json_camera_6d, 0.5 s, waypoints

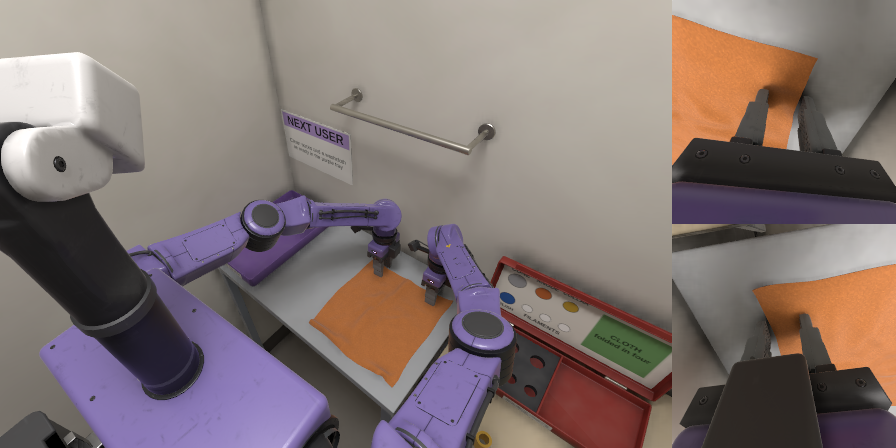R 273 197 969, 6 75 66, -63 54 -56, 36. L 141 131 1052, 6 75 66, 64 -53 55, 36. Base. Camera 1638, -7 -73 -68
{"right": {"position": [0.273, 0.197, 0.969], "rotation": [0.773, 0.387, -0.502, -0.632, 0.539, -0.557], "gripper": 0.036}, "left": {"position": [0.141, 0.131, 1.052], "rotation": [-0.768, -0.390, 0.508, 0.639, -0.534, 0.554], "gripper": 0.036}, "base": [0.000, 0.000, 0.000]}

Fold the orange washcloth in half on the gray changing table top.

{"right": {"position": [0.270, 0.209, 0.972], "rotation": [0.774, 0.388, -0.501, -0.631, 0.540, -0.557], "gripper": 0.012}, "left": {"position": [0.139, 0.142, 1.056], "rotation": [-0.767, -0.392, 0.507, 0.639, -0.538, 0.550], "gripper": 0.012}, "base": [0.000, 0.000, 0.000]}
